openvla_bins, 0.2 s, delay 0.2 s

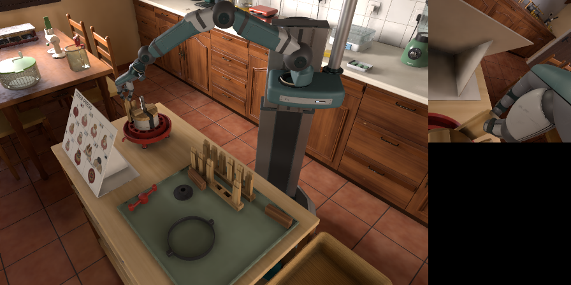R -401 -204 1342, -4 77 64, -100 -7 1, 0, tips 16 37 124, 16 56 125, 7 45 63. Base. Camera 1715, -2 -78 -63

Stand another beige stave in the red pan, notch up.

128 128 128 128 128 128 0 128 128 128 128 128 128 128 128 128 128 128 128
